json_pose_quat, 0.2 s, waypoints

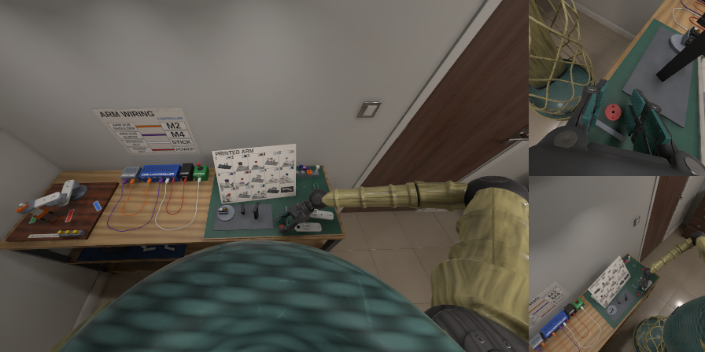R 464 -58 49, -28 65 -71, 92 39 0, 40. Head 4 52. Camera 125 4 883, 61 4 -79, 7 -100 0
{"arm": {"position": [0.464, -0.058, 0.049], "rotation": [0.317, -0.510, -0.771, -0.210], "gripper": 0.040}, "head": [0.067, 0.916]}

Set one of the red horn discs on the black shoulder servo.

{"arm": {"position": [0.465, -0.058, 0.041], "rotation": [0.319, -0.510, -0.770, -0.213], "gripper": 0.041}, "head": [0.069, 0.915]}
